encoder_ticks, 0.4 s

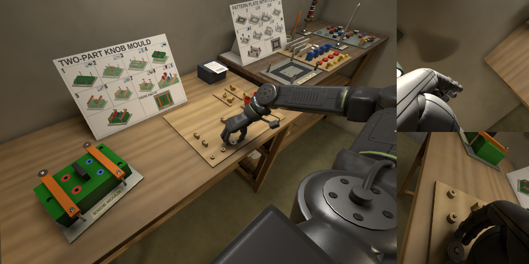R joints 77 93 -100 99 126 -51 -75, 389 -429 28, 0 0 -100, 50 87 0, 29, tips 13 17 105, 20 59 105, 5 59 105, -8 34 56, -18 33 50. L joints -7 118 26 109 103 -64 33, 476 342 345, 0 0 -100, -100 0 0, 81, tips 13 10 103, 18 -89 104, 3 -90 105, -11 -90 102, -24 -88 86. Torso joints 665. Base. Head -38 46. Camera 116 -51 536, 55 -43 -72, -62 -78 0
2925,3109,914,3171,3484,1470,1197,29,13,17,105,20,59,105,5,59,105,-8,34,56,-18,33,50,1972,3394,2340,3292,3225,1321,2422,81,13,10,103,18,-89,104,3,-90,105,-11,-90,102,-24,-88,86,665,0,0,2048,1612,2567

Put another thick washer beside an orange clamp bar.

2922,3107,913,3171,3484,1474,1189,4,13,25,105,20,51,105,5,51,105,-9,34,55,-18,33,51,1972,3394,2340,3292,3225,1321,2422,81,13,10,103,18,-89,104,3,-90,105,-11,-90,102,-24,-88,86,665,0,0,2048,1613,2567
